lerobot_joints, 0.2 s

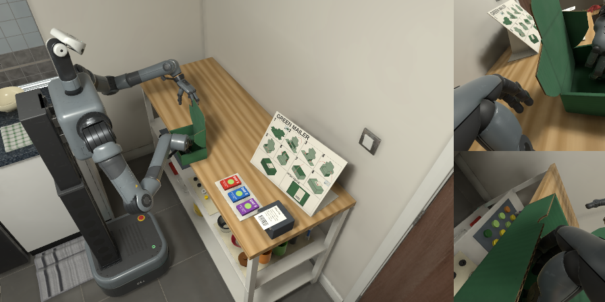R joints 5 36 -41 121 34 -53 -43, 469 -59 882, 43 -3 -90, 9 100 1, 30, tips 17 23 123, 25 68 124, 6 70 124, -13 40 67. L joints 26 40 -16 98 78 -78 -23, 573 178 989, -16 -19 -97, -57 82 -7, 75, tips 16 -1 124, 28 -92 125, 6 -92 125, -13 -40 67. Torso joints 745. Base. Camera 48 -1223 2113, 34 62 -71, 87 -48 0
{"right_j1.pos": 5.3, "right_j2.pos": 36.3, "right_j3.pos": -40.8, "right_j4.pos": 120.6, "right_j5.pos": 34.4, "right_j6.pos": -53.4, "right_j7.pos": -42.8, "right_grip.pos": 31, "right_thumb_x.pos": 17.0, "right_thumb_y.pos": 23.0, "right_thumb_z.pos": 123.2, "right_index_x.pos": 25.5, "right_index_y.pos": 68.1, "right_index_z.pos": 124.0, "right_middle_x.pos": 5.6, "right_middle_y.pos": 70.3, "right_middle_z.pos": 124.2, "right_ring_x.pos": -13.1, "right_ring_y.pos": 40.2, "right_ring_z.pos": 66.8, "left_j1.pos": 25.9, "left_j2.pos": 40.3, "left_j3.pos": -15.9, "left_j4.pos": 97.9, "left_j5.pos": 77.5, "left_j6.pos": -77.7, "left_j7.pos": -23.0, "left_grip.pos": 79, "left_thumb_x.pos": 16.5, "left_thumb_y.pos": -0.5, "left_thumb_z.pos": 123.6, "left_index_x.pos": 27.7, "left_index_y.pos": -92.3, "left_index_z.pos": 124.7, "left_middle_x.pos": 5.6, "left_middle_y.pos": -92.4, "left_middle_z.pos": 124.6, "left_ring_x.pos": -13.1, "left_ring_y.pos": -39.9, "left_ring_z.pos": 66.9, "t1.pos": 745.1, "forward.pos": 0.0, "left.pos": 0.0, "turn_left.pos": 0.0}

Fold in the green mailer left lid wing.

{"right_j1.pos": 5.4, "right_j2.pos": 36.2, "right_j3.pos": -41.3, "right_j4.pos": 119.5, "right_j5.pos": 34.2, "right_j6.pos": -53.7, "right_j7.pos": -43.0, "right_grip.pos": 34, "right_thumb_x.pos": 16.9, "right_thumb_y.pos": 22.5, "right_thumb_z.pos": 123.3, "right_index_x.pos": 26.5, "right_index_y.pos": 74.6, "right_index_z.pos": 126.0, "right_middle_x.pos": 5.6, "right_middle_y.pos": 70.6, "right_middle_z.pos": 124.3, "right_ring_x.pos": -13.1, "right_ring_y.pos": 40.2, "right_ring_z.pos": 66.9, "left_j1.pos": 26.0, "left_j2.pos": 39.4, "left_j3.pos": -17.3, "left_j4.pos": 99.6, "left_j5.pos": 75.9, "left_j6.pos": -77.0, "left_j7.pos": -20.7, "left_grip.pos": 78, "left_thumb_x.pos": 16.7, "left_thumb_y.pos": -1.3, "left_thumb_z.pos": 123.5, "left_index_x.pos": 28.1, "left_index_y.pos": -92.5, "left_index_z.pos": 124.7, "left_middle_x.pos": 5.6, "left_middle_y.pos": -92.7, "left_middle_z.pos": 124.6, "left_ring_x.pos": -13.2, "left_ring_y.pos": -39.8, "left_ring_z.pos": 66.9, "t1.pos": 744.4, "forward.pos": 0.0, "left.pos": 0.0, "turn_left.pos": 0.0}
